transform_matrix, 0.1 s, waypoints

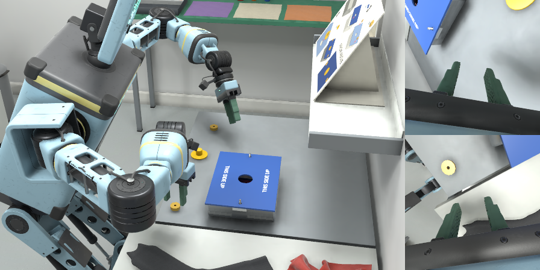R 343 -164 100, 0 -1 -100, 94 -33 0, 41. L 473 263 111, 32 -55 -77, -37 68 -63, 42. Base. Camera 597 -1306 1041, -13 84 -53, 99 13 -2
right matrix: 0.332 0.943 0.002 0.343 0.943 -0.332 -0.005 -0.164 -0.004 0.004 -1.000 0.100; gripper: 0.041
left matrix: -0.873 -0.372 0.317 0.473 -0.488 0.678 -0.549 0.263 -0.010 -0.634 -0.773 0.111; gripper: 0.042
base: 0.000 0.000 0.000

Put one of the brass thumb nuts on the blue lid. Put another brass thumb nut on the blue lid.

right matrix: 0.259 0.966 -0.001 0.340 0.966 -0.259 0.001 -0.150 0.001 -0.001 -1.000 0.095; gripper: 0.043
left matrix: -0.832 -0.454 0.319 0.460 -0.555 0.690 -0.465 0.284 -0.009 -0.563 -0.826 0.110
